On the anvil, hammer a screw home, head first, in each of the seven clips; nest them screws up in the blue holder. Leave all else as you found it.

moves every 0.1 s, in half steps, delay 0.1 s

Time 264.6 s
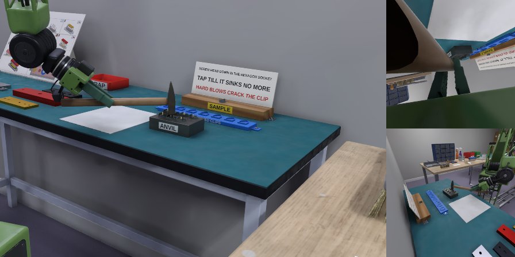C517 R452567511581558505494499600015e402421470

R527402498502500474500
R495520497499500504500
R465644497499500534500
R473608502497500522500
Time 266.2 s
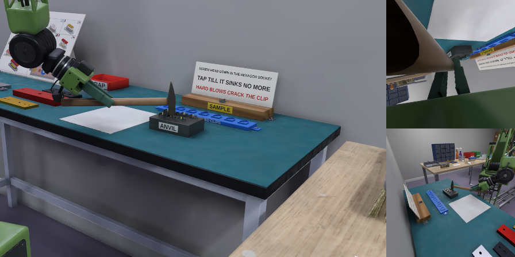C517 R452567511581559505494500600015e402421470

R527400498502500474500
R495520497499500503500
R464648499498500532500
R473608502
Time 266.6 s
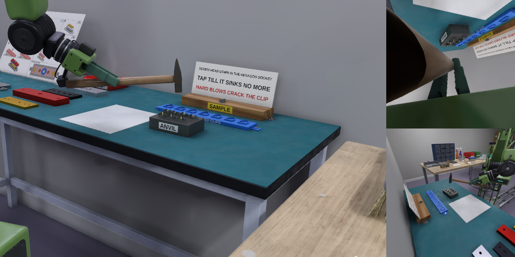C517 R455558510585553505494500600015e402417466

R497494499500500500500
R506452500501500491500
R511454503500500487500
R521422501501500477500
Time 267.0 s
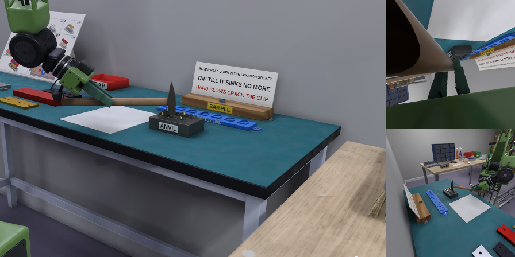C517 R452567511581558505494500600015e402421470

R528402497502500474500
R495520497499500504500
R466644499499500534500
R473610502499500521500
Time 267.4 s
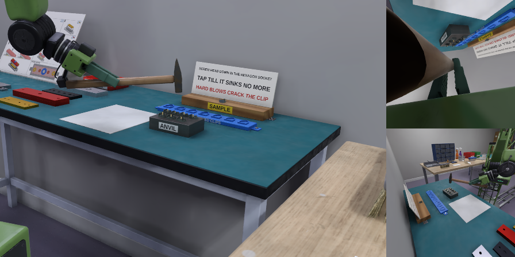C517 R455558510585553505494499600015e402417465

R497496499501500497500
R504452501501500491500
R508452506500500487500
R499420528501500479500
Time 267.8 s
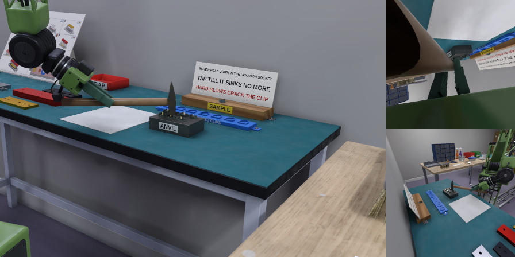C517 R452567511581558505494499600015e402421470

R491386543503500470500
R488422533501500477500
R496474514
hold
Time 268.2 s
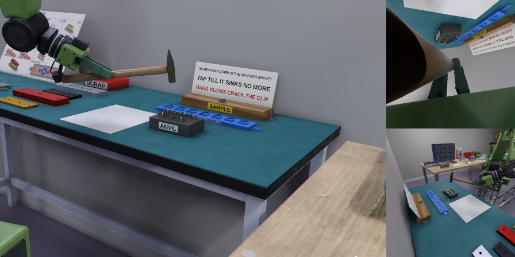C517 R451549517589545505494500600015e398417465

hold
R515500482
R530500465
R529500465
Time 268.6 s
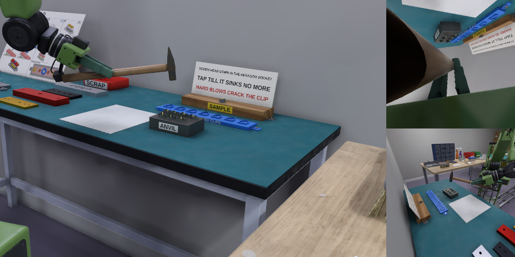C517 R452549516589544505494500600015e399416464

R510518478501500502500
R480598490497500524500
R460668494497500541500
R473604501
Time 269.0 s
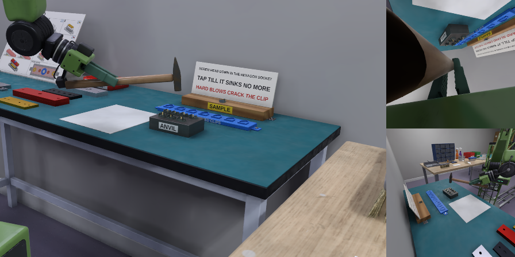C517 R454558511585552505494500600015e402418466

R496498501499500498500
R507452502501500491500
R511452503502500487500
R521420499501500477500
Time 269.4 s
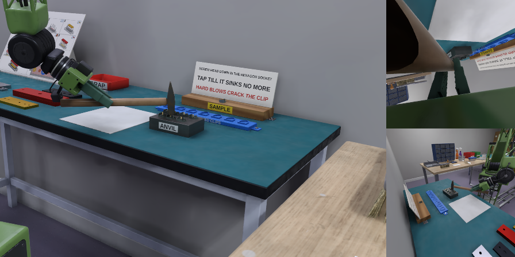C517 R451567511581558505494500600015e401421470

R527404498502500474500
R497520497499500504500
R466642499499500534500
R473604502
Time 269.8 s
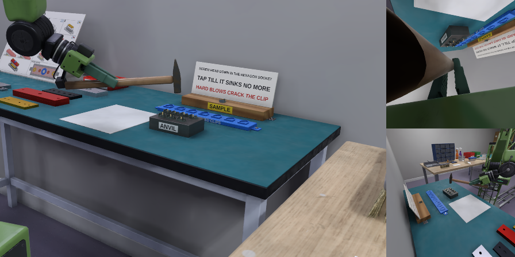C517 R454558510585553506494499600015e402418466

R496498501499500498500
R507452502501500491500
R512454504500500487500
R523418499501500479500
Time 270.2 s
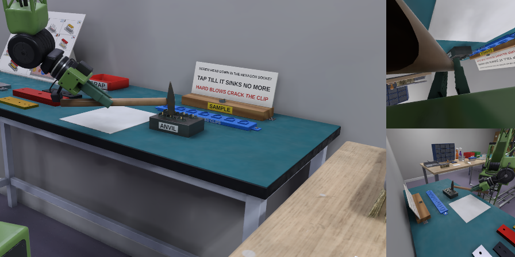C517 R451567511581558505494500600015e401421470

R527404498502500474500
R494522496499500503500
R464648499498500532500
R473606502
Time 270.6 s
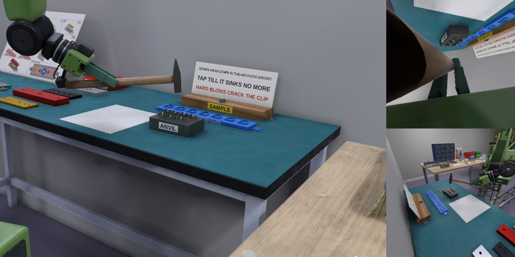C517 R454558511585552505494500600015e402418466

R498494501500500500500
R507450502502500493500
R511454503500500487500
R521422499501500477500
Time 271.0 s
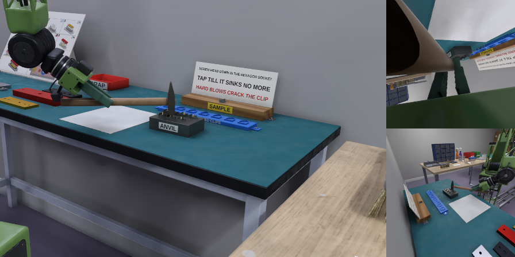C517 R451567511581559505494499600015e402421470

R527404498502500474500
R497520497499500504500
R466644499499500534500
R473606502
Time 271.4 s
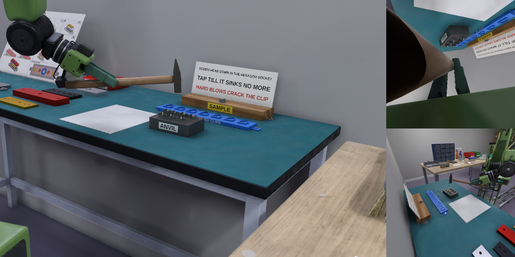C517 R454558511585553505494499600015e402418466

R496498501499500498500
R507454502501500491500
R513454506500500487500
R520420523501500477500
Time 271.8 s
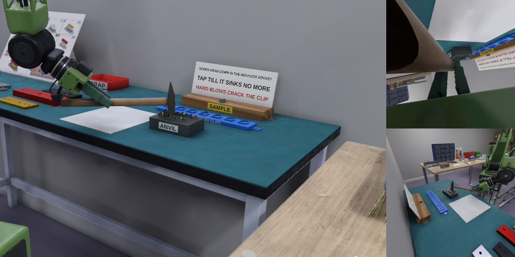C517 R451567511581558505494500600015e401421470

R527388537503500470500
R520420529501500479500
R509470510
R501496502
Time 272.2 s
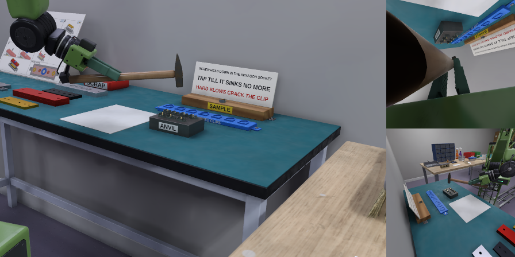C517 R456550517589546505494500600015e402416464

hold
hold
hold
R483496493502500493500
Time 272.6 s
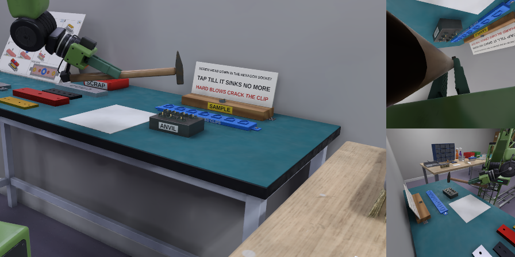C517 R456549517589545505494500600015e402416464

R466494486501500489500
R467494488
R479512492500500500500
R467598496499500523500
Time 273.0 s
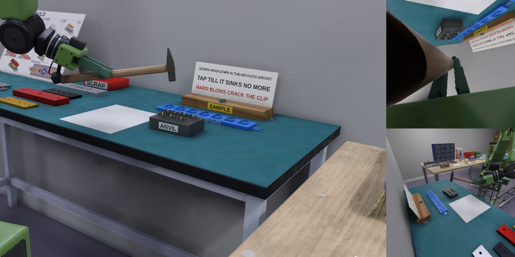C517 R450549515591542505494500600015e397417464

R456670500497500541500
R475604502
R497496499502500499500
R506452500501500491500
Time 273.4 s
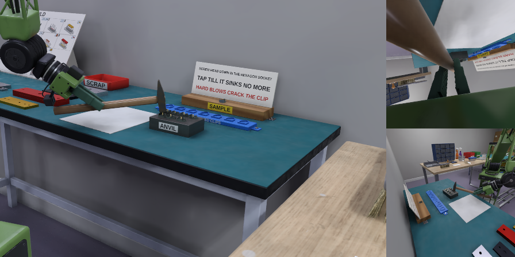C517 R445570515582558505494500600015e396425474

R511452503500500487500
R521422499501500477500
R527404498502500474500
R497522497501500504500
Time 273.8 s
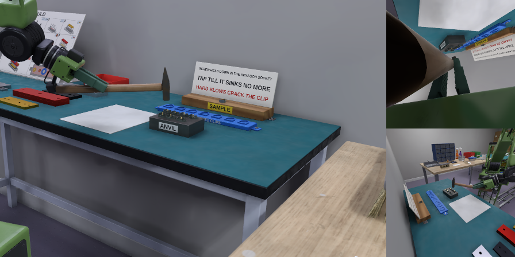C517 R448555515588547505494500600015e396420468

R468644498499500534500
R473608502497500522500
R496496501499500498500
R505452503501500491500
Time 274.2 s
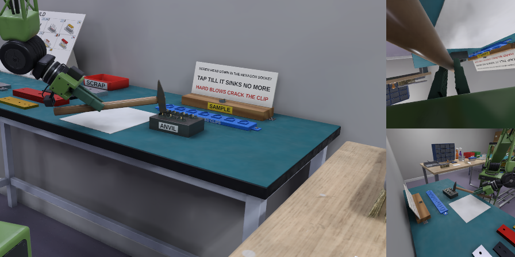C517 R445571514582557505494500600015e396426474

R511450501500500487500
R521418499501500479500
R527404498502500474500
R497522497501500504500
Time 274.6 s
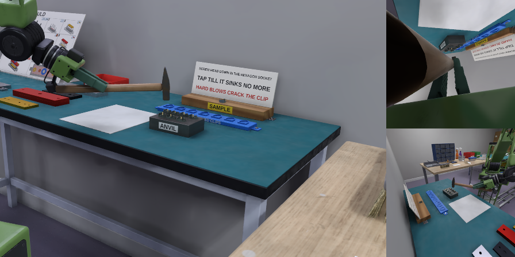C517 R448555515588547505494500600015e396420468

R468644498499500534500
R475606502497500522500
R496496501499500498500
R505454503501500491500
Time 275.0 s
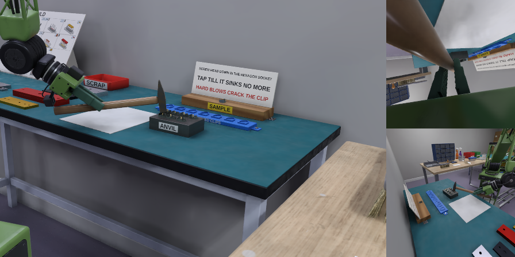C517 R445571515582557505494500600015e396426474

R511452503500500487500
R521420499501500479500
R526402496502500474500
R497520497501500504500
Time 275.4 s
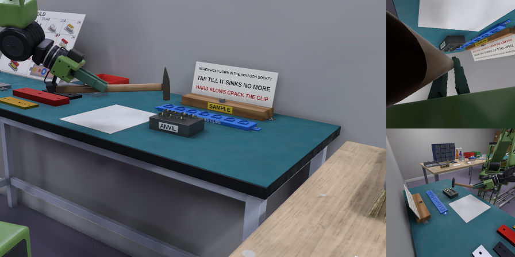C517 R448555514588547505494500600015e396420468

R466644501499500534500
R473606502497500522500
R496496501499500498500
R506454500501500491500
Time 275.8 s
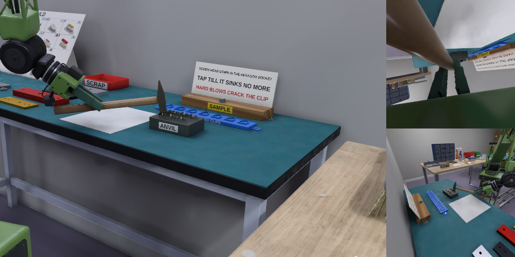C517 R444571515582557505494500600015e396425474

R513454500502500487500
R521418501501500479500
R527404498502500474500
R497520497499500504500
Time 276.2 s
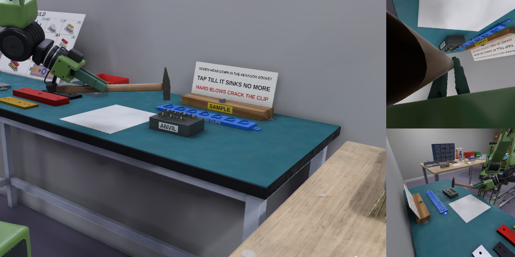C517 R448555515588548505494499600015e396420468

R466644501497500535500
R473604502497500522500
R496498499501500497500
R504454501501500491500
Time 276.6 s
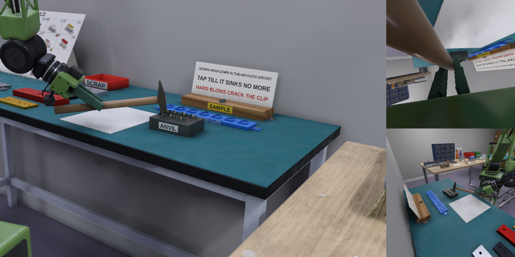C517 R444570515582557505494500600015e396425474

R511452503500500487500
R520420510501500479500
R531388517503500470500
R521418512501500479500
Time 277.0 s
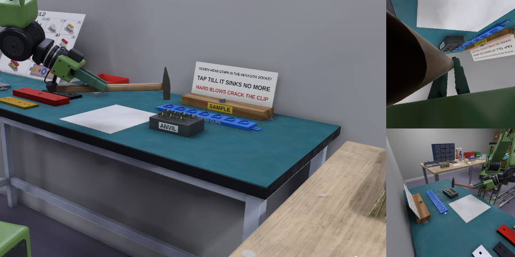C517 R448555516588547506494500600015e396420468

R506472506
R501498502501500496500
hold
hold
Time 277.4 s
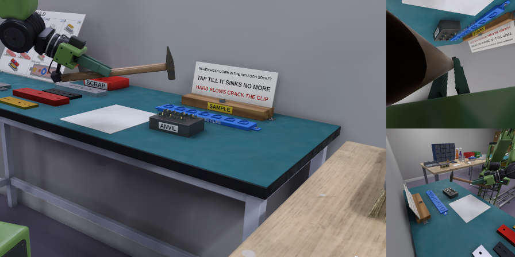C517 R450549517591542506494500600015e397417465

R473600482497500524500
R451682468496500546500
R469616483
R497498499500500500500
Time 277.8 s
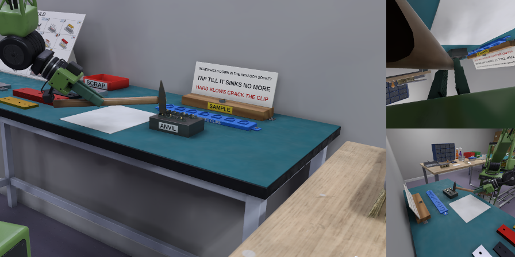C517 R444572514581558505494501600015e396424472

R506454506502500493500
R511454507502500487500
R522420503501500477500
R527406498502500474500
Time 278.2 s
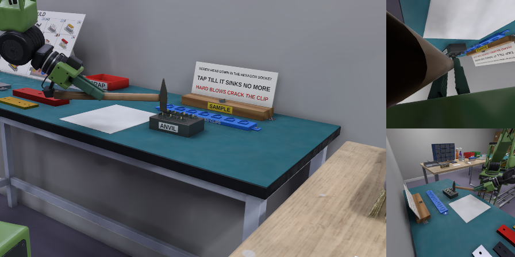C517 R446562515585553505494500600015e396422470

R496520493501500504500
R466644499497500535500
R474608504497500522500
R499496503501502497500
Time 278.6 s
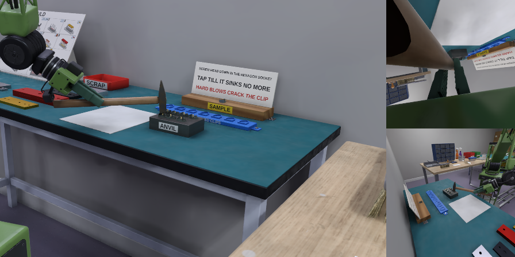C517 R444572514581559505494501600015e396423472

R506452500501500491500
R511450503501500489500
R521418512501500479500
R529388518503500470500
